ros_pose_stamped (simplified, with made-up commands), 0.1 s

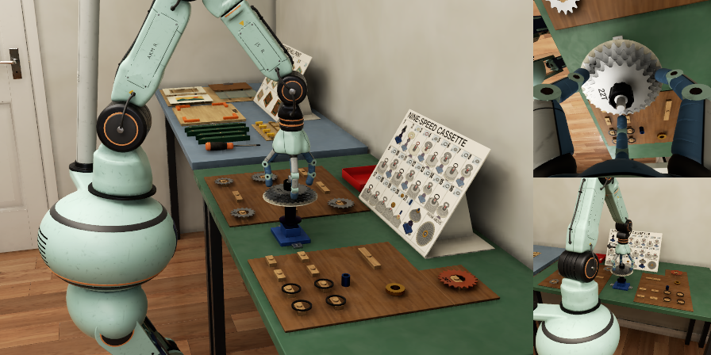R 355 -147 140, -1 1 -100, 66 -75 -1, 102, tips 0 -59 147, 51 30 147, -51 29 147. Base. Camera -362 -1550 718, 40 86 -33, 91 -42 -1
pose: {position: {x: 0.3549, y: -0.1469, z: 0.1399}, orientation: {x: -0.937, y: -0.350, z: 0.001, w: 0.006}}
gripper: {position: 0.1020}
thumb: {thumb_x: 0.0000, thumb_y: -0.0591, thumb_z: 0.1471}
index: {index_x: 0.0512, index_y: 0.0296, index_z: 0.1466}
middle: {middle_x: -0.0510, middle_y: 0.0292, middle_z: 0.1469}
base: {forward: 0.0000, left: 0.0000, turn_left: 0.000}

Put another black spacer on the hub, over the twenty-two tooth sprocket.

pose: {position: {x: 0.3549, y: -0.1469, z: 0.1439}, orientation: {x: -0.937, y: -0.350, z: 0.001, w: 0.006}}
gripper: {position: 0.1028}
thumb: {thumb_x: 0.0000, thumb_y: -0.0593, thumb_z: 0.1471}
index: {index_x: 0.0516, index_y: 0.0300, index_z: 0.1465}
middle: {middle_x: -0.0521, middle_y: 0.0292, middle_z: 0.1469}
